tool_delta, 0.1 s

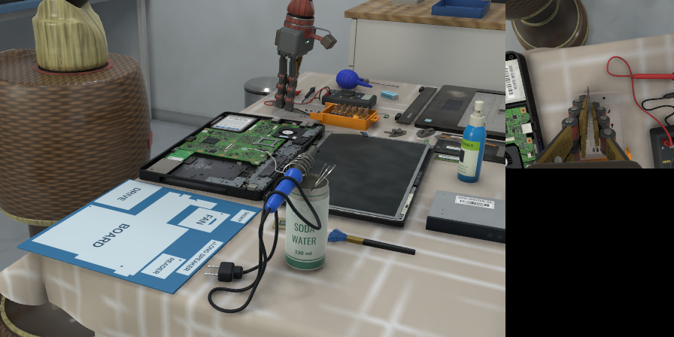R 84 427 1428, -12 99 7, 51 0 86, 6. Base. Camera 457, 0 39 92, 100 -1 0

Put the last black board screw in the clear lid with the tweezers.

R500500500500500500501 B500500500
